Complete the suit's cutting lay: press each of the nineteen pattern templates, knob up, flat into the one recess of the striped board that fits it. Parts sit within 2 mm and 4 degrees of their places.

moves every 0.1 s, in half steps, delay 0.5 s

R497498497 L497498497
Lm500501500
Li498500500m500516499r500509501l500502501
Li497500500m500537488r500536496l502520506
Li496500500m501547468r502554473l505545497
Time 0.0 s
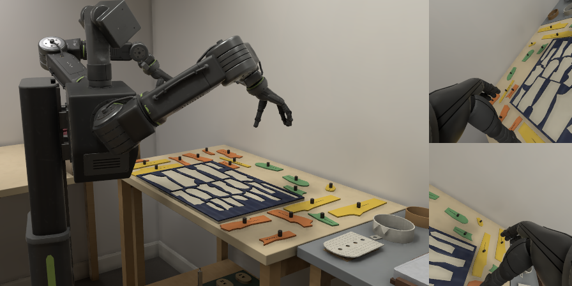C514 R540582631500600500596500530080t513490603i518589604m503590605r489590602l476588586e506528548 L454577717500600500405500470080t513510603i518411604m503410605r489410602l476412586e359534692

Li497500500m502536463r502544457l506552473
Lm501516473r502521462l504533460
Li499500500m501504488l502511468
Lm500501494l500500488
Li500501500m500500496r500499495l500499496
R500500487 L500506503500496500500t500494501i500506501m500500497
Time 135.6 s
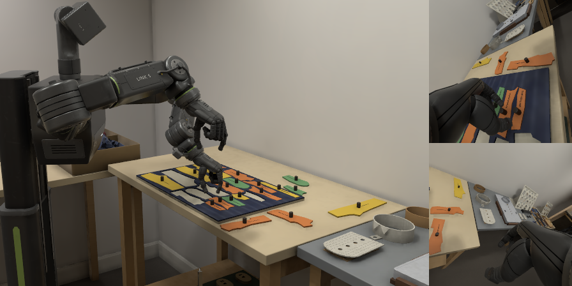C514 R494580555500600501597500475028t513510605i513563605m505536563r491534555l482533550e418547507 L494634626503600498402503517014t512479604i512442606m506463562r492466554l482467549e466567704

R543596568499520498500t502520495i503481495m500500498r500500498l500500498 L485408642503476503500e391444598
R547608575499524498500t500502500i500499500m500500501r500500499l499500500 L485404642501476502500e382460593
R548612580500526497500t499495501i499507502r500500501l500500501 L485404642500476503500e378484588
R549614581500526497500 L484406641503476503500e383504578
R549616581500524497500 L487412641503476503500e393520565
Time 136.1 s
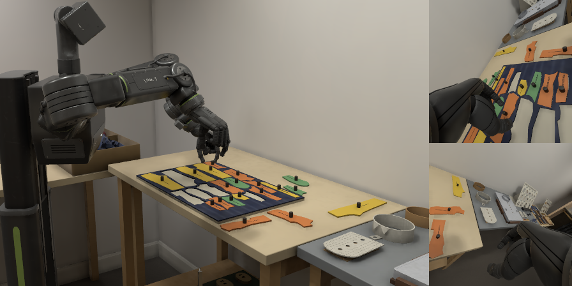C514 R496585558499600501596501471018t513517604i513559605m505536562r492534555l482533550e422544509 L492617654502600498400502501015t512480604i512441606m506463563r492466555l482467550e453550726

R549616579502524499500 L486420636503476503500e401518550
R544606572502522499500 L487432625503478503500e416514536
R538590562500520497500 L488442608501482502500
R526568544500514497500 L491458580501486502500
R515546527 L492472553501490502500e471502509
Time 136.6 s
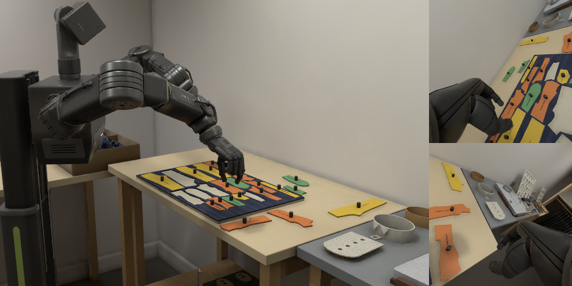C514 R507608574499600500589500454013t513521604i513558605m505536563r492534555l482533550e445539526 L490597685501600499401501483015t512480604i512441606m506463563r492466555l482467550e427543747

R506526511502504499500 L495484528
hold
hold
hold
L497498500
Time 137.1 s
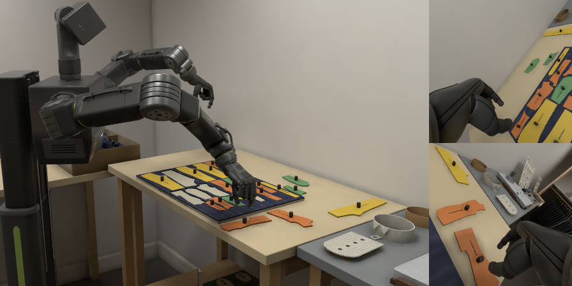C514 R517632590499600499580500440015t512519604i513559606m505536563r492534556l482533550e464549546 L487582712500600499405500468015t512480604i512441606m506463563r492466555l482467550e409548756

R499502498t501503500i500496500
R499524498t500505500i500494500
R500548497500500497500i500494500
R499554496t500504500i500494500
R497542497t500503500i500494500
R497524500t500503500i500494500
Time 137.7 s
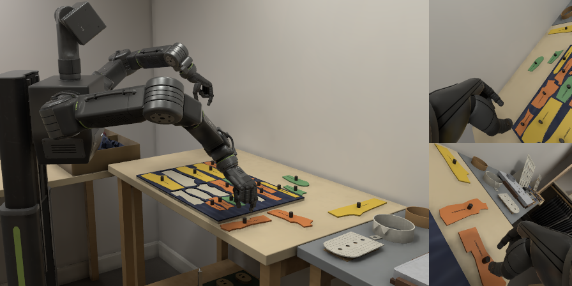C514 R518634591500600500580500439015t512520604i513559606m505536563r492534556l482533550e466551549 L487581715500600500406500466015t512480604i512441606m506463563r492466555l482467550e407548756

R497510500t500504500i501493500
Rt500504500
Rt500501500i501496499m500500499
Ri500496498r500500499l500500499
Ri500497498m500500498
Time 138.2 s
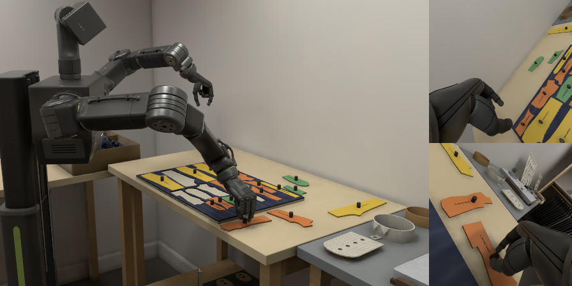C514 R518643591501600500580499439005t513525604i513550606m505536563r492534556l482533550e467557550 L487581715500600500406500466015t512480604i512441606m506463563r492466555l482467550e407548756

Ri500499499r500500498
R499498498
R499484498
R496468501500498500500
R489450509500490500500e491464492
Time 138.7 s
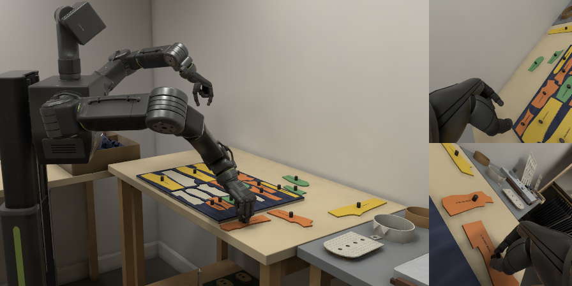C514 R518643591501600500580499439004t512524605i514545606m505536562r492534555l482533550e467558550 L487581715500600500406500466015t512480604i512441606m506463563r492466555l482467550e407548756

R477438522500478500500e488456492
R460444543500458500500e485456489
R443458563500440500500e487466490
R435476575500426500500e490480490
R430488581498422501500e494504484
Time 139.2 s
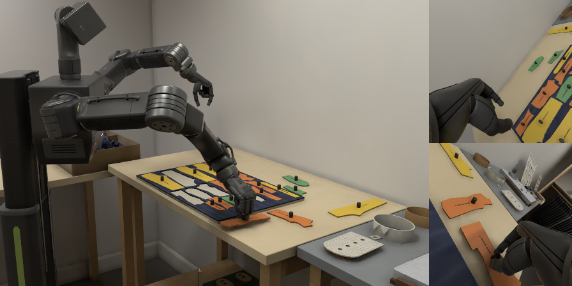C514 R518640591501600500580499440004t512524605i514545606m505536561r492534554l482533549e467556549 L487581715500600500406500466015t512480604i512441606m506463563r492466555l482467550e407548756

R430494581500420503500
R428498583501420502500
R430498581501420502500
R428500583501420502500e506494516
R428500583501420502500e508490522
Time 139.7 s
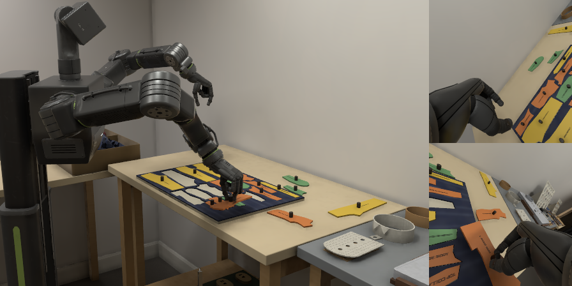C514 R508631603501600500597499476004t512524605i514545606m505536561r492534554l482533549e464548547 L487581715500600500406500466015t512480604i512441606m506463563r492466555l482467550e407548756

R428500583503420500500e510488531
R428502583503420500500
R431508580501424502500
R441522567501434502500
R454532551501450502500
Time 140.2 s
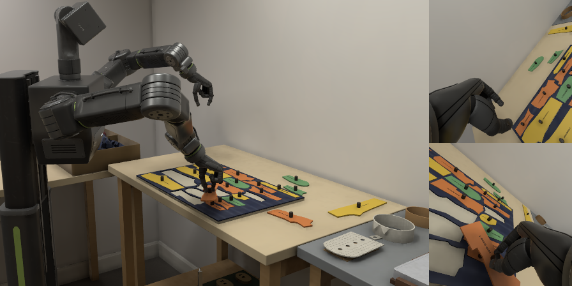C514 R493630622500600499593500536004t512524605i514545606m505536561r492534554l482533549e464549547 L487581715500600500406500466015t512480604i512441606m506463563r492466555l482467550e407548756

R470536530503468500500
R485534513
R494526502
R497516500500500500500
R499506498
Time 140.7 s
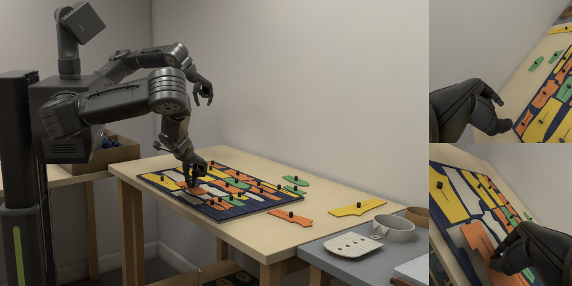C514 R479632638501600499563500578004t512524605i514545606m505536561r492534554l482533549e467547556 L487581715500600500406500466015t512480604i512441606m506463563r492466555l482467550e407547756

hold
hold
hold
R500500497501504504500e500496503
R502500499502508509500e500496503
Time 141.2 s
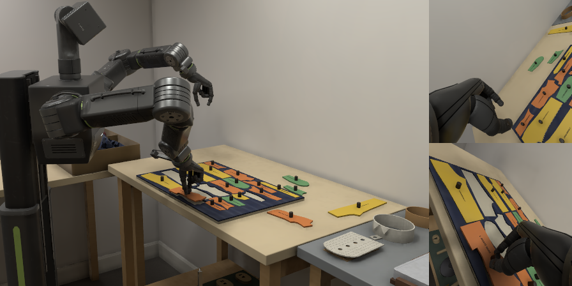C514 R476639642500600500552500586004t512524605i514545606m505536561r492534554l482533549e470553559 L487581715500600500406500466015t512480604i512441606m506463563r492466555l482467550e407547756

R502502499504508507500
R500502500
R499502498
R499502498500500500500
R497504497
R497508497
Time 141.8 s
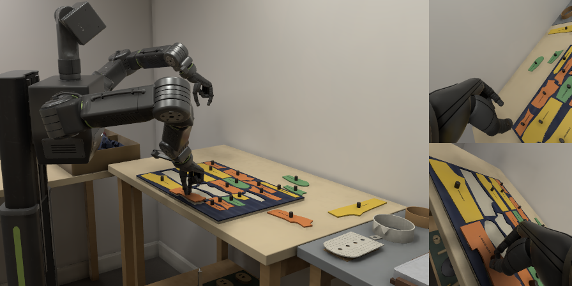C514 R476639642498600500554501584004t512524605i514545606m505536561r492534554l482533549e470553560 L487581715500600500406500466015t512480604i512441606m506463563r492466555l482467550e407548756

R497510497
R499510498
hold
hold
hold
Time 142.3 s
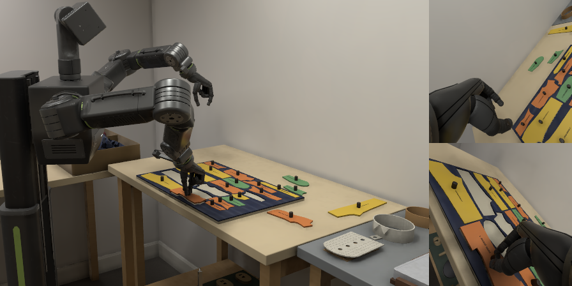C514 R476640642496600501555501583004t512524605i514545606m505536561r492534554l482533549e470554559 L487581715500600500406500466015t512480604i512441606m506463563r492466555l482467550e407548756

Rt501502499
R499498498t501500500
Rt500499500i500501500
R497496497t500498500i500502501
R496486498t500498500i500504501
R499474496500502500500t500497500i499504501e495472504
R517462489500512500500t500494500i498513500m500500501r500500501
R541456477500526500500t500494499i498514499l500500501
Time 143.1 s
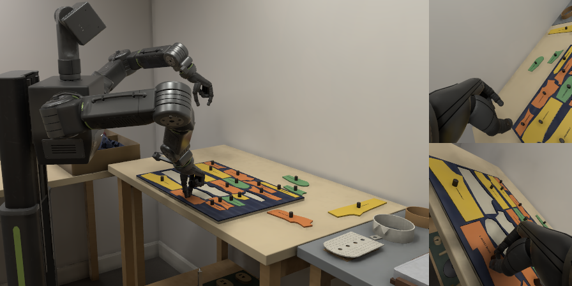C514 R476642642496600501555501583004t512523605i514544606m505536561r492534554l482533549e470555559 L487581715500600500406500466015t512480604i512441606m506463563r492466555l482467550e407548756

R571464460499544498500t500497499i499512499
R596476447497558500500t500501500i500505499m500500501r500500501e490484482
R610488438497568500500t500503500e494496487
R615494436496572498500t500503500e500514487
R615498436497574497500i500499500e503532485
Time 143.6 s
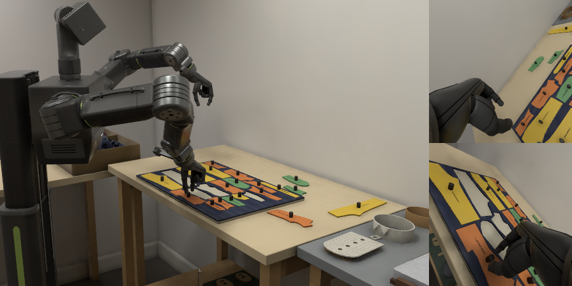C514 R478637641496600501559501581014t512518605i513552607m505536561r492534554l482533549e469551559 L487580715500600500406500466015t512480604i512441606m506463563r492466555l482467550e407548756

R615500436497574497500
R615500436497574497500
R615498436497572497500
R615498436497572497500e515518537
R615498436497572497500e518520550
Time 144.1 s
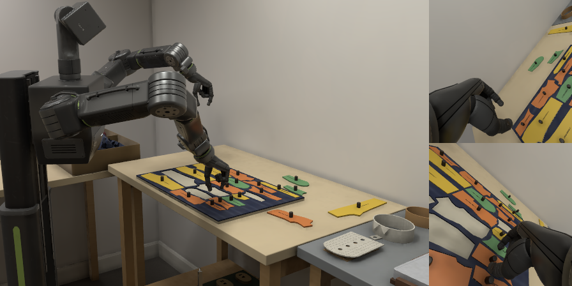C514 R500633629497600501589502546017t512518604i513560605m505536562r492534555l482533550e467549554 L487580715500600500406500466015t512480604i512441606m506463563r492466555l482467550e407548756

R615498436497574497500
R614500437497572497500
R603504443497566497500
R587508451497556497500
R558514467499538496500
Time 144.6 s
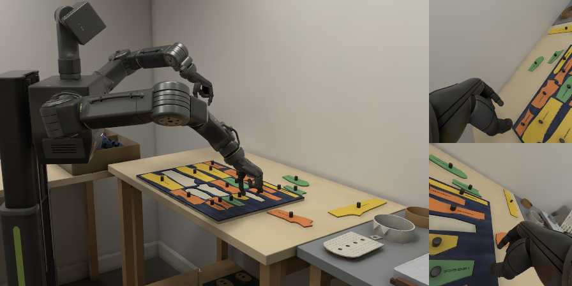C514 R524633617498600501600502497016t512519604i513559606m505536562r492534555l482533550e469555556 L487580715500600500406500466015t512480604i512441606m506463563r492466555l482467550e407548756

R530518480499522496500
R511516488
hold
hold
hold
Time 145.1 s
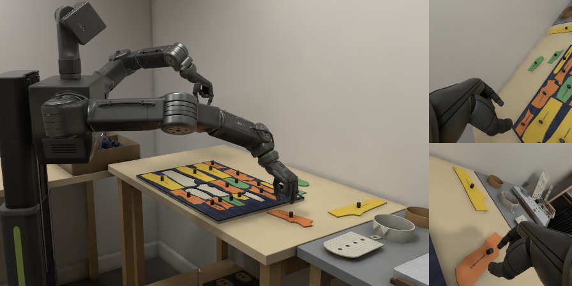C514 R550634603498600501583502445016t512519604i513559606m505536562r492534555l482533550e473563570 L487581715500600500406500466015t512480604i512441606m506463563r492466555l482467550e407548756

hold
R497516500t500505500i500494500
R499532498499502498500
R499538498i500494500
R499534498t500504500i500494500
R496522498t500504500i501494500
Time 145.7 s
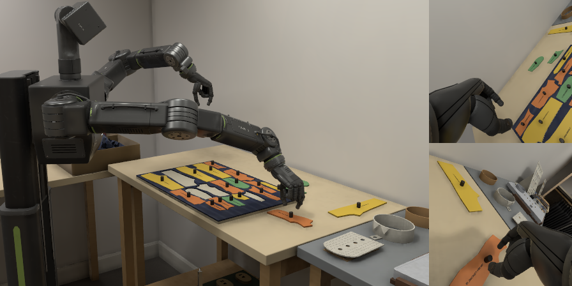C514 R553636601500600500580500440016t512519604i513559606m505536562r492534555l482533550e473568575 L487581715500600500406500466015t512480604i512441606m506463563r492466555l482467550e407548756

Rt500504500i501493500
Rt500504500i501493500
Ri500498499
Rt500502499i500497498m500500499l500500499
Rr500500499
